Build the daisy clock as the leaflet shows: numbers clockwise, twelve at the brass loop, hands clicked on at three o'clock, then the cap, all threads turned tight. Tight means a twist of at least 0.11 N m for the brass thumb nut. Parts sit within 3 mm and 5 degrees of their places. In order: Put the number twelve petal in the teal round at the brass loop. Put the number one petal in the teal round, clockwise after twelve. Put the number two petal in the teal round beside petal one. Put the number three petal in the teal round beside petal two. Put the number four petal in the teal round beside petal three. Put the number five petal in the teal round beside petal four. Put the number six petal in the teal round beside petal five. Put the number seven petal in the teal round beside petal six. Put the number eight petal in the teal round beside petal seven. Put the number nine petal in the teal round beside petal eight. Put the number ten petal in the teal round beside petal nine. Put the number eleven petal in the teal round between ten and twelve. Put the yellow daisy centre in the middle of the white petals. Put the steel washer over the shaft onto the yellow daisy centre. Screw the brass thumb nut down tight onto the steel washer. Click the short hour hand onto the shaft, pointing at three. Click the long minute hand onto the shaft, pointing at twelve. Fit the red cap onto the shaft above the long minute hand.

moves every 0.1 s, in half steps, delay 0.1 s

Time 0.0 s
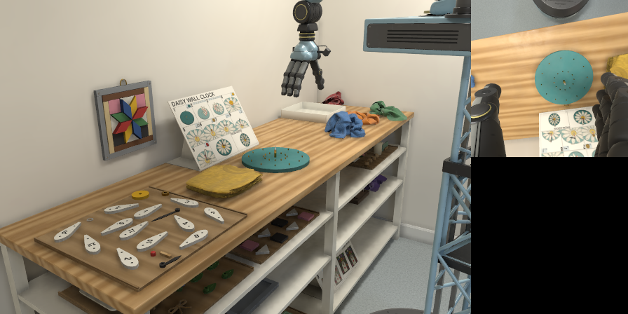C518 R567569663500600500425500434152t500408676i530590678m500590678r470590678e598393628

hold
Ri500503499r500503499
Ri500513494r500513494
Ri500521490r500521490
Ri500528482r500528482
Ri500521485r500521485
Ri500512490r500512490
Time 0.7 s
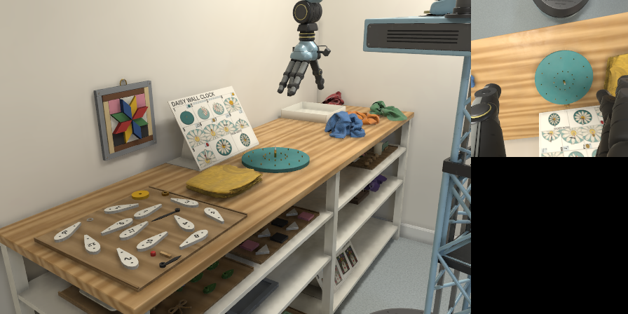C518 R566569663500600500425500434152t500407676i530614666m500590678r470614666e598393628

hold
Ri500508494r500508494
Ri500507494r500507494
R503498498500508500500t500504500m500497500
R509498495500518500500t500507500m500493500
